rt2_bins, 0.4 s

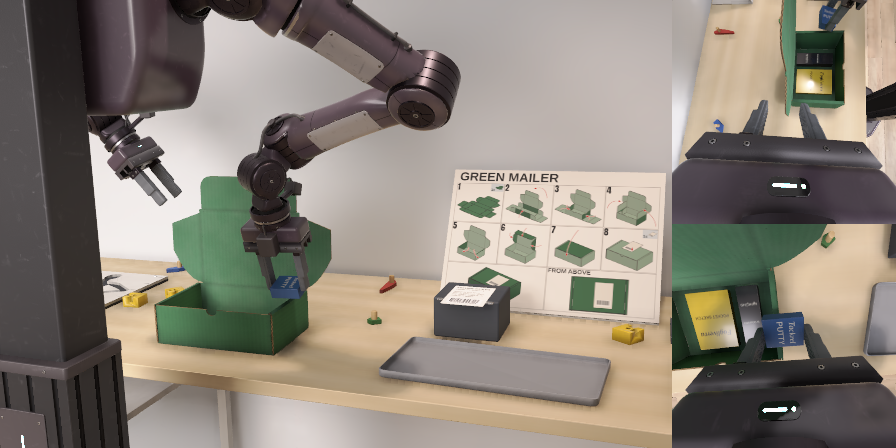R 336 -142 119, 29 -4 -96, 0 -100 5, 54. L 431 162 253, 12 -62 -78, -99 -2 -14, 45. Base. Camera -894 -745 492, 91 37 -19, 37 -93 -3

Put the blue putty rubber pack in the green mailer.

0 138 205 125 135 168 130 156 128 129 128 128 128 128 151 128 128 128
